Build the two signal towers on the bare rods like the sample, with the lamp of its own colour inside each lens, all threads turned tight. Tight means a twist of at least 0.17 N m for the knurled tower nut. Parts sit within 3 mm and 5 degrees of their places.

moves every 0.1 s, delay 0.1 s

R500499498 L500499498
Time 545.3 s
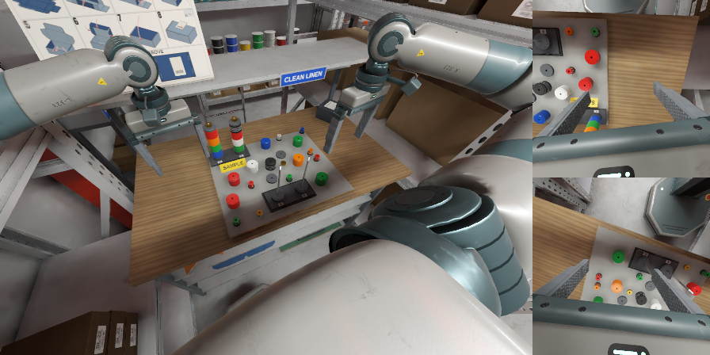C551 R561593358500600500416500446128e637541325 L439598340500600500416500446128e378540281 E468551

hold
L500497498
Re500496501 L500494499e501496501
Re500491500 L499491499e501492501
R500499499e501485499 L499488499e501489501
Re501483499 L499486498e501488500
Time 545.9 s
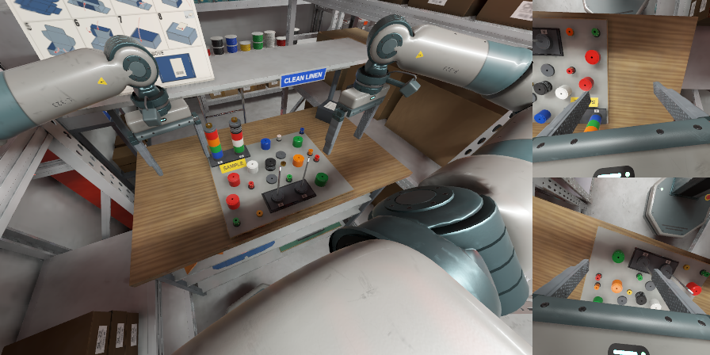C551 R561595358500600500416500446128e638540324 L439598340500600500416500446128e378539281 E468551

Re500481499 L500483498e501485501
R500500498e500479499 L500480498e501482501
Re500477499 L500478499e501479501
Re500476500 L500476499e501477501
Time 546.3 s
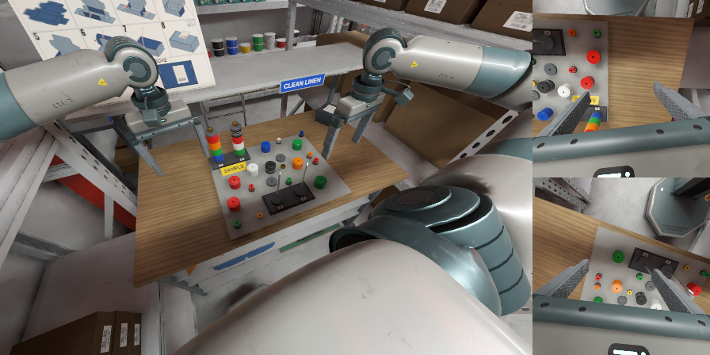C551 R561601358500600500416500446128e638538323 L439598340500600500416500446128e378539281 E468551

Re500476501 L500474498e501476501
Re499475502 L500472498e501474501
Re499475502 L500472498e501473501
Re498476503 L499471498e501472501
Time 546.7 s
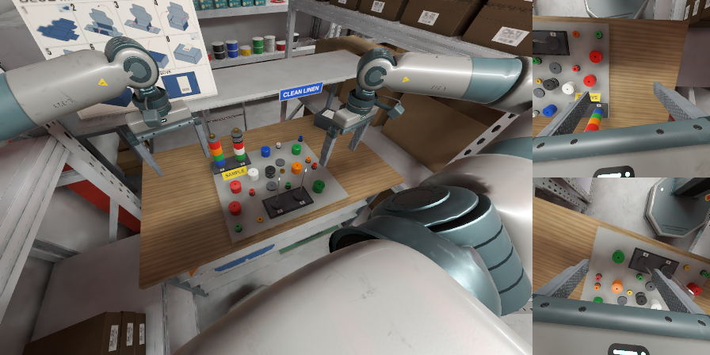C551 R561610358500600500416500446128e638538323 L439599340500600500416500446128e378539281 E468551

Re498477504 L499470498e501472501
Re498478505 L499470499e501472501
Re498479505 L500470499e501472501
Re497481505 L500471499e501472501
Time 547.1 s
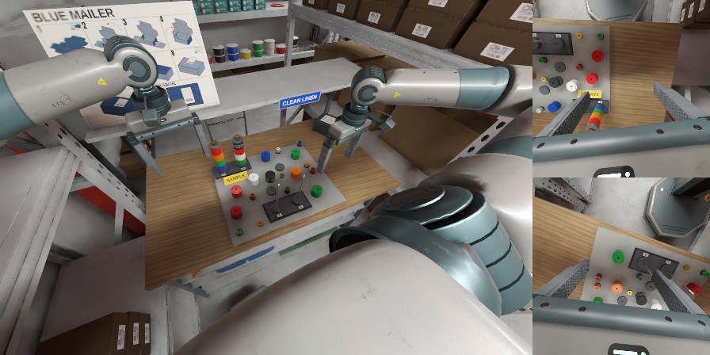C551 R561619358500600500416500446128e638539324 L439598340500600500416500446128e378538281 E468551

Re497483505 L500472498e501474501
Re497485505 L500473498e501475501
Re498486505 L500474498e501476501
Re497487505 L500475498e501477501
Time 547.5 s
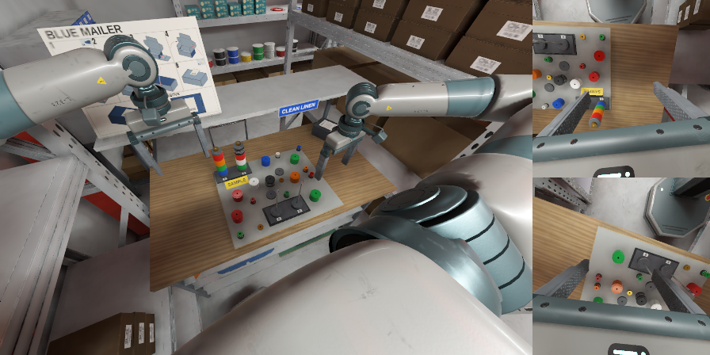C551 R561627358500600500416500446128e637542325 L439598340500600500416500446128e378539281 E468551

R499498498e498489505 L500478498e501479501
Re498491505 L499480498e501482501
Re498493504 L499483498e501484501
Re498495503 L499486498e501487501
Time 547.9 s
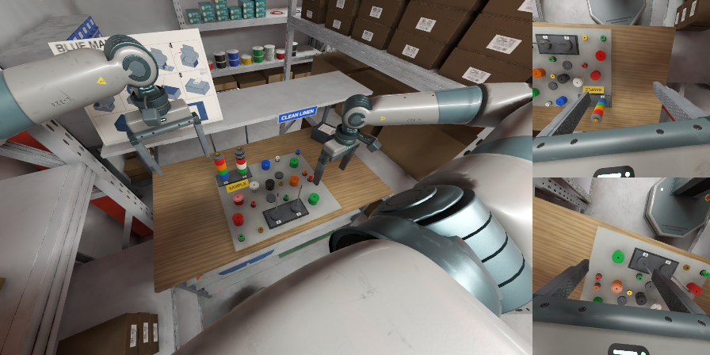C551 R561635358500600500416500446128e636545326 L439598340500600500416500446128e378539281 E468551

R500498499e499497502 L500488498e501490501
Re499498502 L500491499
L500494499
hold
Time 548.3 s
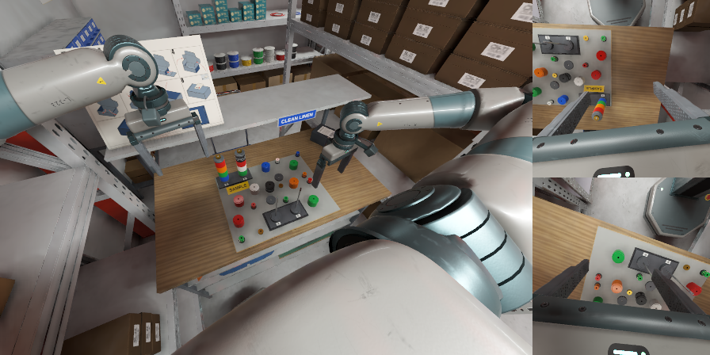C551 R561638358500600500416500446128e636546327 L439598340500600500416500446128e378539281 E468551

hold
hold
B500500499
B499499493
B498497483
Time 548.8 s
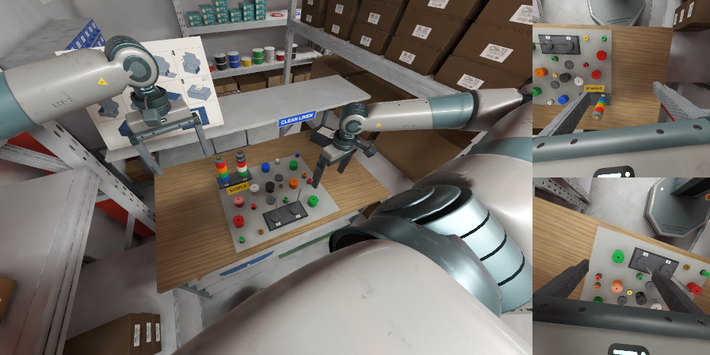C551 R561638358500600500416500446128e637546326 L439598340500600500416500446128e379539282 E468551

B496495472
B494494462
B492493453
L501498497 B492491445
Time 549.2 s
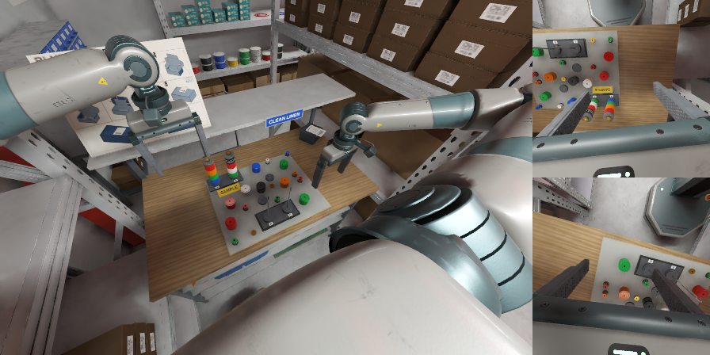C551 R561638358500600500416500446128e637546326 L440598340500600500416500446128e379539281 E468551

B491490437
B490489431
B488489427
B488488423
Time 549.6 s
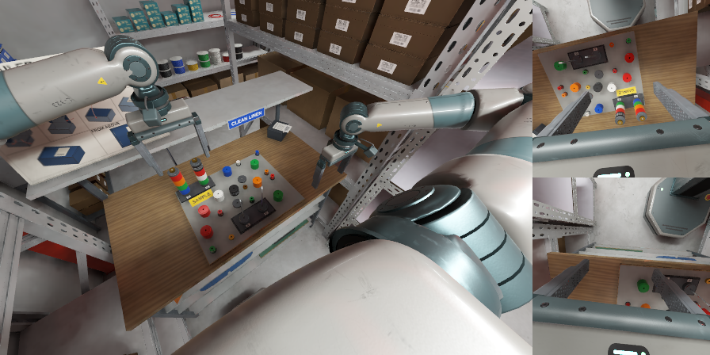C551 R561638358500600500416500446128e641546323 L439598340500600500416500446128e381539284 E468551

B488488421
B488488420
B488488422
B488489424
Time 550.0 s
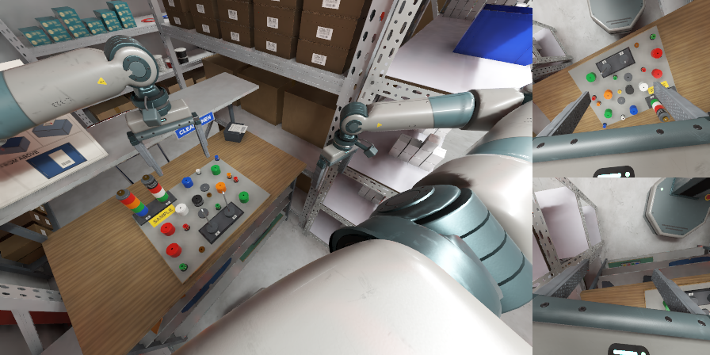C551 R561638358500600500416500446128e636546326 L439598340500600500416500446128e378539281 E468551

B489489429
B490490434
B491491441
B492492448
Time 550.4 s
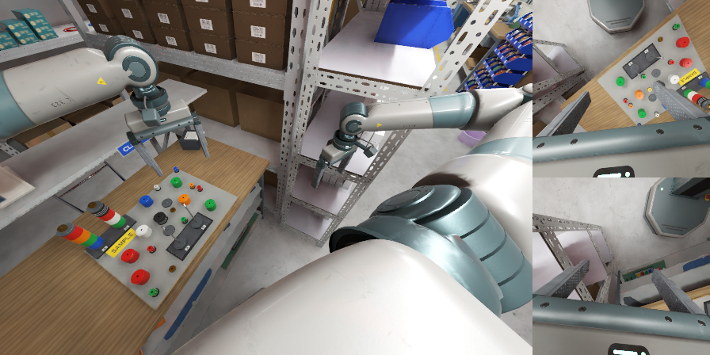C551 R561638358500600500416500446128e639546324 L439598340500600500416500446128e379539283 E468551

B494493457
B495495467
B497496477
B498498488
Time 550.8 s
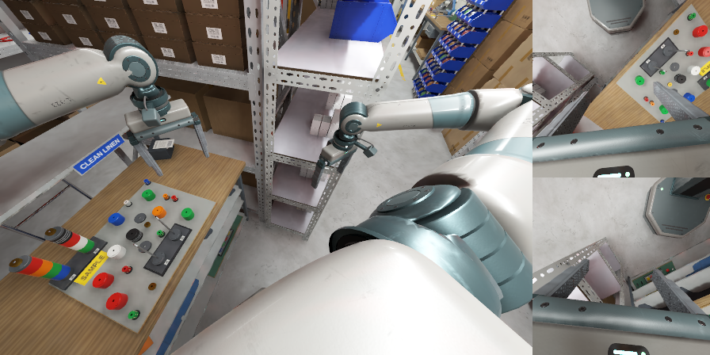C551 R560638358500600500416500446128e635547327 L439598340500600500416500446128e377539281 E468551

hold
hold
hold
hold
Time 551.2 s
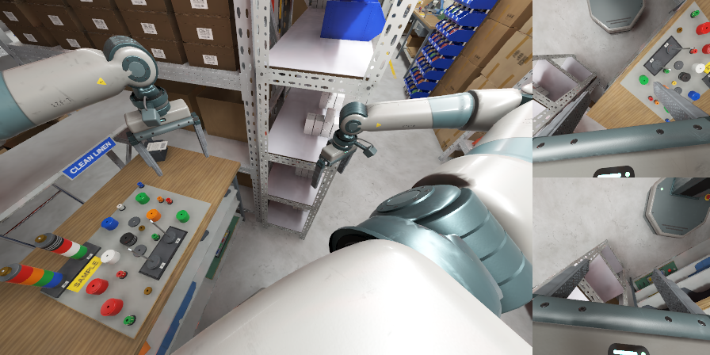C551 R561638358500600500416500446128e636547327 L439598340500600500416500446128e378539281 E468551

hold
hold
R499499499500501500500
R495499501500503501500
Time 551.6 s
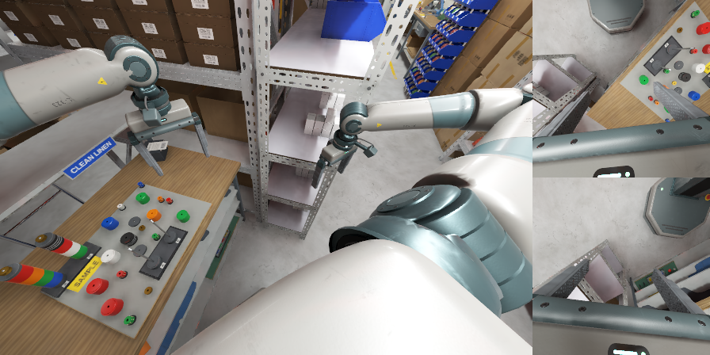C551 R561638358500600500416500446128e636546327 L439598340500600500416500446128e378539281 E468551

R490500503500507502500
R484501506500511503500
R478502509499515504500
R473503513499519505500
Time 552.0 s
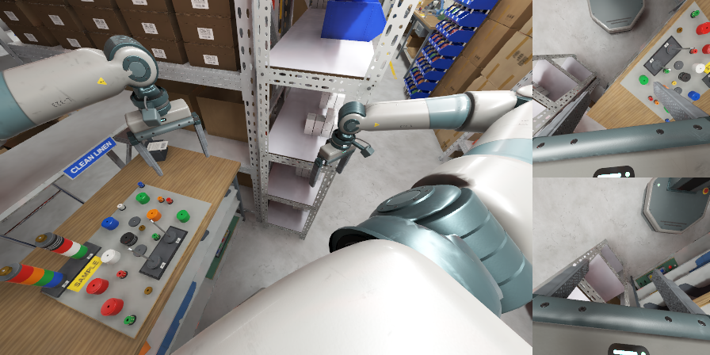C551 R558639359498600500413498451128e636549328 L439598340500600500416500446128e378539281 E468551

R467503515498523506500
R460502516497527507500e480542519
R454500517496529507500e475544522 L499499498
R448498518494531508500e469543525
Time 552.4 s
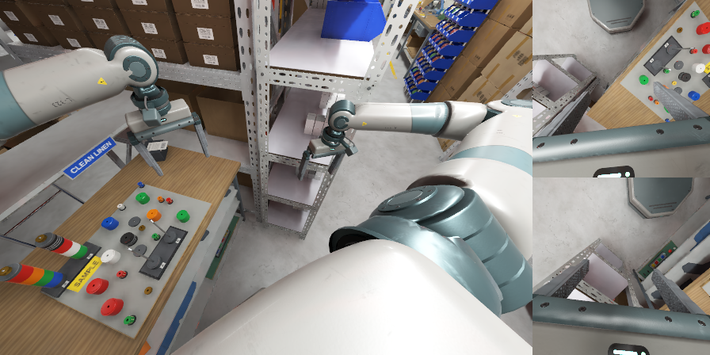C551 R548640364492600498404491475128e631561332 L439598340500600500416500446128e378539281 E468551

R442495518493532508500
R438493517492533508500
R434489515490534507500
R432486513489533507500
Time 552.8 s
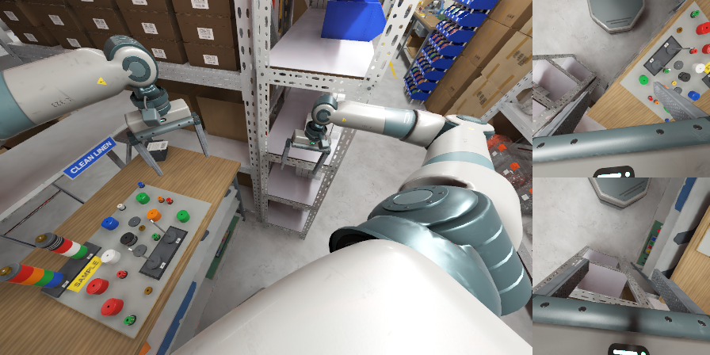C551 R530639370482598495402483511128e621575341 L439598340500600500416500446128e378539281 E468551

R431482511488532506500
R431480508487531505500
R431477504487530504500
R433475501487527503500
